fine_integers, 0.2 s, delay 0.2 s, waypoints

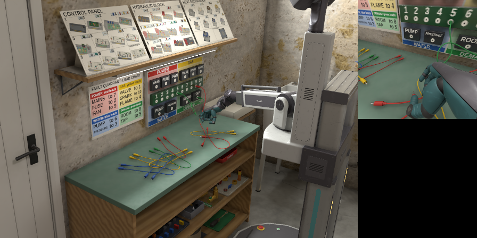R 602 -131 97, -5 54 -84, 100 -4 -8, 20, tips 16 21 105, 17 75 105, 6 36 87, -8 31 78, -18 32 71. Base. Camera -435 1900 1027, 48 -79 -37, -85 -53 2
60223,-13141,9683,-19329,-18134,-4763,1969,1648,2089,10502,1681,7524,10510,624,3592,8701,-844,3148,7821,-1844,3212,7053,0,0,0

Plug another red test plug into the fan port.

58303,-7882,5666,-16351,-20934,-4036,1978,1639,2072,10500,1673,7524,10502,620,3603,8628,-840,3177,7695,-1806,3221,7071,3,-52,-1
